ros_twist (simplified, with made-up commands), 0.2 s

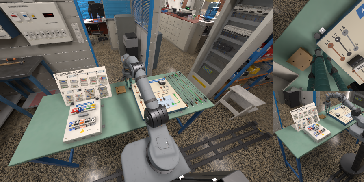R 706 0 58, 0 -4 -100, -5 -100 4, 31. Base. Camera 15 145 736, 65 -21 -73, -30 -95 0

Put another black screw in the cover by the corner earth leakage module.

twist: {linear: {x: -0.002, y: -0.001, z: 0.003}, angular: {x: 0.02, y: 0.00, z: 0.00}}
gripper: {position: 0.035}
cmd_vel: {linear: {x: 0.000, y: 0.000}, angular: {z: 0.00}}
